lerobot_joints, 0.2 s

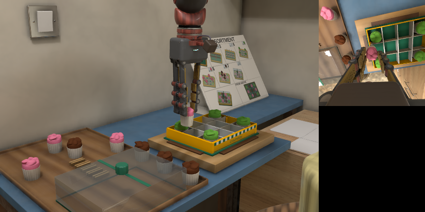R joints 61 35 24 68 1 53 -28, 379 -609 138, 1 1 -100, -54 -84 -1, 33. Torso joints 278. Camera 125 243 393, 35 -89 -28, -93 -36 0
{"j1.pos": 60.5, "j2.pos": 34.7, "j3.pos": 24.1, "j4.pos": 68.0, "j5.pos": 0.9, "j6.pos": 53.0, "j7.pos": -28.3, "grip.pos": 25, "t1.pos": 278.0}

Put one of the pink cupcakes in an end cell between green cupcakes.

{"j1.pos": 62.0, "j2.pos": 35.1, "j3.pos": 23.9, "j4.pos": 67.6, "j5.pos": 0.4, "j6.pos": 53.2, "j7.pos": -29.5, "grip.pos": 23, "t1.pos": 278.0}
